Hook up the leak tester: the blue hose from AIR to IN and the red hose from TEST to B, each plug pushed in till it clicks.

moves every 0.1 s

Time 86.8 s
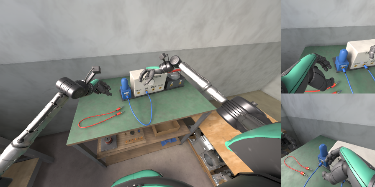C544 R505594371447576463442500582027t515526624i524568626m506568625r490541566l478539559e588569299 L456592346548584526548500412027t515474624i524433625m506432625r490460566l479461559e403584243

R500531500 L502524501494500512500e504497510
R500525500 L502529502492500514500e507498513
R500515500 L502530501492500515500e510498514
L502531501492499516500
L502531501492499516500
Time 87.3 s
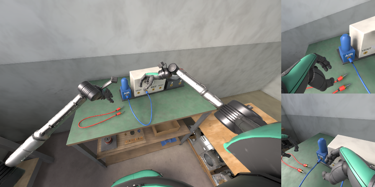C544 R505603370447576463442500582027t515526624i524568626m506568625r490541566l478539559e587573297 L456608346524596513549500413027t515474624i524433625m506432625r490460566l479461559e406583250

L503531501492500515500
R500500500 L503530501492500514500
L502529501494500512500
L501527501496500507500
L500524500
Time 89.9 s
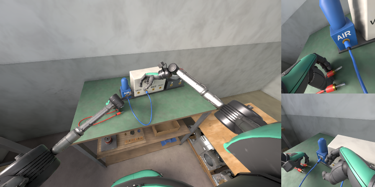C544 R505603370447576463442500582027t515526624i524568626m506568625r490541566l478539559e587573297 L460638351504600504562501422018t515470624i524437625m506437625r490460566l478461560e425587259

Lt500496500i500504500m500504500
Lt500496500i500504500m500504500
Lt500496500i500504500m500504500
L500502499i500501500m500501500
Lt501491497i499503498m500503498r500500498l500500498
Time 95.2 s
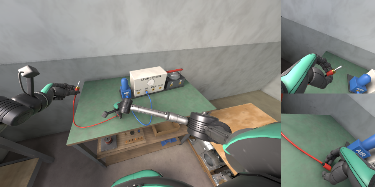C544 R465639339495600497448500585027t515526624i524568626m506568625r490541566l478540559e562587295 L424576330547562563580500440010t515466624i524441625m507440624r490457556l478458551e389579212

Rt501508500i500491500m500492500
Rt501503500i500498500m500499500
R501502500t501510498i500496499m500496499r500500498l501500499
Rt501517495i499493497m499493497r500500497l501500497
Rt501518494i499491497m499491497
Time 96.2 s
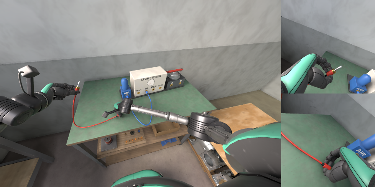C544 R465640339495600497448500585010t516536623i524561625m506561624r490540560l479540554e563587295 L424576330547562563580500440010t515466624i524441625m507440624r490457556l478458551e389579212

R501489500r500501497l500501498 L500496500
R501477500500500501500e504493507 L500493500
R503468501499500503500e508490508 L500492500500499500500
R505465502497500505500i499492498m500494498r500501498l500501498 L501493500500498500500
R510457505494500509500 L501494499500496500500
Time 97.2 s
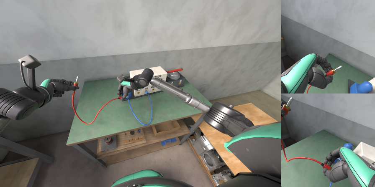C544 R474598345463591479450499587010t516535623i524560625m506560624r490543556l478542551e578577299 L426570331538561569587500452010t515466624i524441625m507440624r490457556l478458551e391582219

R523453520492504515500 L516494507501494499500
R526456524492505515500 L520495509501494499500
R528460527492507514500 L525496511502495499500
R529463529493508514500 L528495512502495499500
R529466529494508513500 L529495512502495499500e521506531
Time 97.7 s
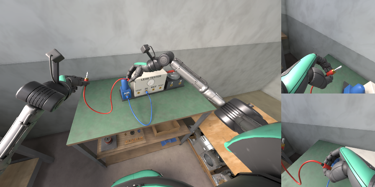C544 R487576359439575474461500592010t515535623i524560625m506560624r490543556l478542551e587572298 L437567336532559574592500461010t515466624i524441625m507440624r490457556l478458551e400587233

R528469527495508512500 L527496512502496499500e519504528
R522475522497506510500 L522498510502497500500t502486496i498508497e516503521
R515483515498504507500 L515499507501498500500
R507490507499502504500 L508498503
hold
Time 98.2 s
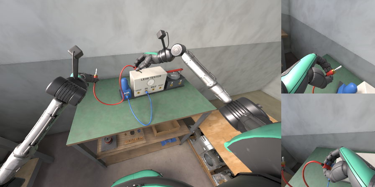C544 R495566367428565476468500595010t515535623i524560625m506560624r490543556l478542551e590569297 L446566340529557577594500465010t515466624i523441625m507441624r490457556l478458551e408588244

R499500500
R499500500
hold
hold
B501496499
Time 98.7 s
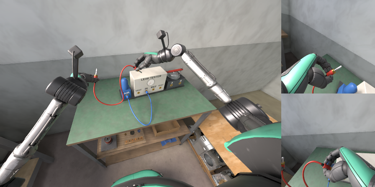C544 R495566367428565476468500595010t515535623i524560625m506560624r490543556l478542551e590570298 L446566340529557577593500464010t515466624i523441625m507441624r490457556l478458551e408588244

L500500500500499500500 B502488498
B503478496
L504500502500500500500 B503469494
L505499501 B505460492
L504499500 B506453491
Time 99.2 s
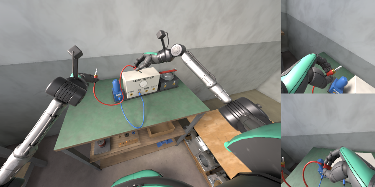C544 R495566367428565476468499595010t515535623i524560625m506560624r490543556l478542551e587570297 L446566340529556577594500465010t515466624i523441625m507441624r490457556l478458551e406588242

B506448490
B506444489
B507440488
B508437487
B508436487
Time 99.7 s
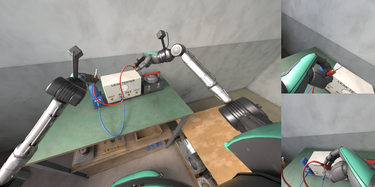C544 R495566367428565476468500595010t515535623i524560625m506560624r490543556l478542551e586570297 L446566340529557577594500465010t515466624i523441625m507441624r490457556l478458551e405588242

B508437487
B507439488
B507442489
B506447490
B506453490
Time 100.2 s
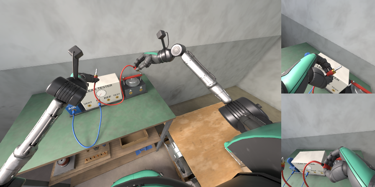C544 R495566367427565476468500595010t515535623i524560625m506560624r490543556l478542551e586570297 L446566340529557577594500465010t515466624i523441625m507441624r490457556l478458551e405588242

B505459492
B504467494
B503475495
B502485496
B501494499
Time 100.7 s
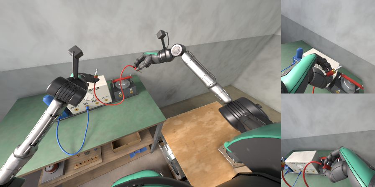C544 R495566367427564476468500595010t515535623i524560625m506560624r490543556l478542551e589570297 L446566340529557577594500465010t515466624i523441625m507441624r490457556l478458551e407588243

hold
hold
hold
hold
hold
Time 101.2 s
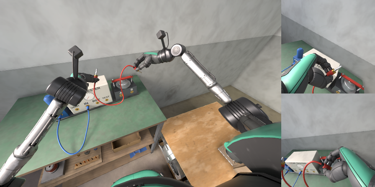C544 R495566367428565476468500595010t515535623i524560625m506560624r490543556l478542551e589570298 L446566340529557577594500465010t515466624i523441625m507441624r490457556l478458551e408588244

R502511500502497497500 L503511500497497499500
R502523500504493493500 L503523500494493498500
R503534501505489490500 L505534501491490498500
R504539501506488489500 L507541502489489497500e519508507
R505543501508487488500 L509544502488488496500e520508507
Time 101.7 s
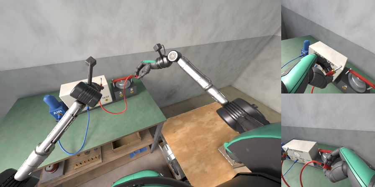C544 R497582367442577472453497588010t515535623i524560625m506560624r490543556l478542551e588571297 L448582341521566572598492480010t515466624i523441625m507441624r490457556l478458551e414592245

R505544501509487488500t502512496i498492497 L508543502488488495500e522508506
R504542501510487489500 L507541502488488495500e522507505
R503541501510487490500 L505539502489488494500e521506504
R501539502511486490500 L503536503490489493500e520505504
R500538503511486491500 L502534504490490493500t501486495i499507497m499506498e518504504
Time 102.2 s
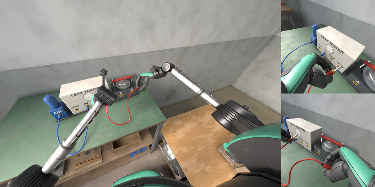C544 R500605368465591476431493572010t516535623i523560625m506560624r490543556l478542551e585574298 L451603342514577562598479504010t515466624i523441625m507441624r490457556l478458551e425595248

R498536504511486491500 L501530505491491492500e516503505
R498534505512486492500 L499527505491491492500
R496531506513486493500 L498524505492491491500
R495530506513486494500 L497521506493492491500
R495529506512487495500 L497519506493493491500
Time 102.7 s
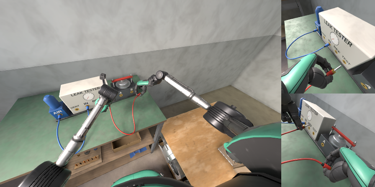C544 R499622371482598490414490550010t516535623i523560625m506560624r490543556l478542551e578577299 L450617344518583552591466523010t515466624i523441625m506440625r490457556l478458551e433596251

R495528506512488496500 L496519506494493492500
R496527506509491497500 L496519506496495494500
R496525506506494498500 L497520506498497496500
R497522505503497499500 L497520505499498498500
R498519505502499500500 L497519504
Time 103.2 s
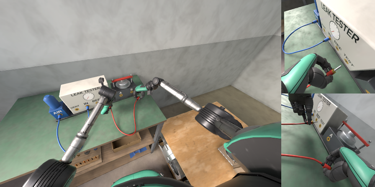C544 R497636374487599499408488538010t516535623i523560625m506560624r490543556l478542551e571580299 L449628347522585549586460531010t515466624i523441625m506440625r490457556l478458551e437596253

R499512503 L498512502500500500500
hold
hold
L500499500
Rt501509497i499494498m500496498
Rt500503499i500498499m500499499 L499498501497500498500
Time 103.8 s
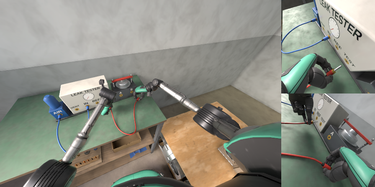C544 R497638375486599500408488538010t516535623i523560625m506560624r490543556l478542551e570580299 L448630348522585548586460531010t515466624i523441625m506440625r490457556l478458551e437596252

Rt500499500i500501500m500501500 L499498501493501497500e498492511
Rt500499500i500501500m500501500 L499497501489501495500e495487517
R500498500t500498500i500502500m500502500 L498496501486501493500e493483520
R500488500t500498500i500502500m500502500 L497496501486501492500t500486496e492481521
R502476499499501500500t500496500i500505500m500504500r500499502l500499501 L497496500487501493500e493480519
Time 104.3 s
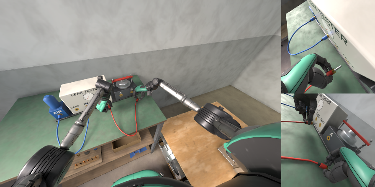C544 R497635375486599500408487538016t515532623i523563625m506563624r490543556l478542551e570580299 L448629348532590529582458539010t514466624i523441625m506440625r490457556l478458551e435589261

R509474498496504500500t500495501m500504501r500500504l501498503 L498497500490501495500e495484515
R517478497493508500500t500495501i501504501m500504501r500499503l501498506 L499497500493501496500
R524484497491512500500r500499506l500500504
R528487497490514500500l500499503
R529490496490515500500t500499500r500499505l500500502 L500499500500500500500
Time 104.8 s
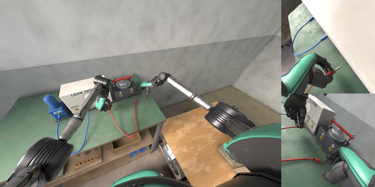C544 R508625374486598489417494556026t515527624i524568626m506568625r490541563l478540557e580577298 L448628347537590521580457542010t514466624i523441625m506440625r490457556l478458551e433584265

R528490495490514501500t500499500
R522491497492511501500l501500502
R516494498494508501500r500500501e513494497
R508497499
R503499499499502500500
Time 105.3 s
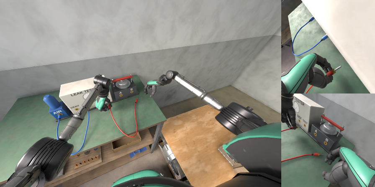C544 R516622372482597481427500568027t515526624i524568626m506568625r490540566l479539559e588574295 L448628347537590521580457542010t514466624i523441625m506440625r490457556l478458551e433584265

Rl500500501
R500500500
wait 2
Lt501486495i500507498m500507497
L499500499
hold
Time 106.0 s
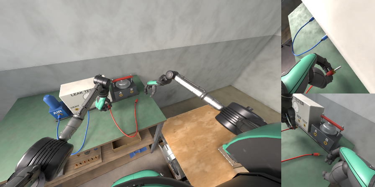C544 R516622372482597481427500569027t515526624i524568626m506568625r490540566l478539560e588574295 L447628347537590521580457542010t514466624i525441625m506440625r490457556l478458551e433584265

hold
hold
L498500504498500499500e497492506
L495500508497499499500e497486511
L493499511497498498500e499483513
